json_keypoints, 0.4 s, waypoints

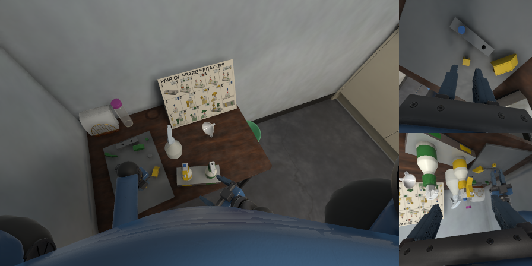R 249 -69 236, 59 58 -56, -70 71 0, 94. L 333 239 69, 0 0 -100, 71 -70 0, 30. Base. Camera 94 -7 990, 47 -5 -88, -10 -100 0
{"right": {"points": [178.7, -139.1, 303.5, 289.3, -109.8, 236.1, 209.4, -28.8, 236.3]}, "left": {"points": [333.2, 238.3, 188.7, 351.2, 220.9, 68.6, 315.5, 256.4, 68.7]}, "base": [0.0, 0.0, 0.000]}

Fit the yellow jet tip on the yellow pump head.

{"right": {"points": [178.8, -138.9, 303.5, 289.4, -109.6, 236.1, 209.5, -28.6, 236.3]}, "left": {"points": [334.3, 240.1, 147.7, 352.9, 222.9, 27.7, 315.5, 256.7, 27.7]}, "base": [-0.1, 0.1, 0.000]}
